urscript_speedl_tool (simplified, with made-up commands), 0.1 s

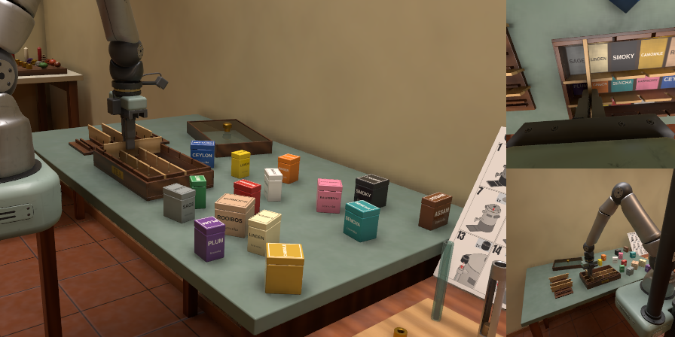R -286 349 1245, 0 100 1, 61 1 -79, 4. Base. Camera 411, 1 31 95, 100 -4 0

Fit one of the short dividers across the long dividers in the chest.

speedl(in_tool([0.002, -0.010, 0.019, 0.00, 0.00, 0.00]), a=5)
rq_move(255)
set_base([0.000, 0.000, 0.00])
